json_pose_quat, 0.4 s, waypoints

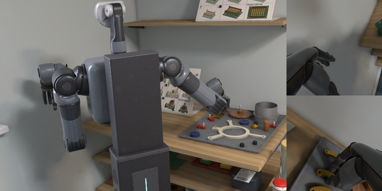R 402 -704 822, 1 0 -100, 46 -89 0, 7, tips 16 33 125, 24 56 125, 6 56 124, -13 41 62. L 433 260 1027, 0 0 -100, -100 0 0, 96, tips 17 13 122, 29 -106 123, 6 -107 125, -18 -107 121. Base. Camera -1263 365 1530, 91 -31 -29, -35 -94 -7
{"right": {"position": [0.402, -0.704, 0.822], "rotation": [0.000, 0.972, 0.236, 0.004], "gripper": 0.007, "thumb": [0.016, 0.033, 0.125], "index": [0.024, 0.056, 0.125], "middle": [0.006, 0.056, 0.124], "ring": [-0.013, 0.041, 0.062]}, "left": {"position": [0.433, 0.260, 1.027], "rotation": [0.001, 0.707, -0.707, 0.000], "gripper": 0.096, "thumb": [0.017, 0.013, 0.122], "index": [0.029, -0.106, 0.123], "middle": [0.006, -0.107, 0.125], "ring": [-0.018, -0.107, 0.121]}, "base": [0.000, 0.000, 0.000]}

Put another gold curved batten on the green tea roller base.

{"right": {"position": [0.401, -0.702, 0.830], "rotation": [0.002, 0.972, 0.235, 0.003], "gripper": 0.000, "thumb": [0.018, 0.049, 0.119], "index": [0.023, 0.050, 0.122], "middle": [0.006, 0.050, 0.122], "ring": [-0.013, 0.042, 0.058]}, "left": {"position": [0.434, 0.259, 1.027], "rotation": [0.000, 0.707, -0.707, 0.000]}}
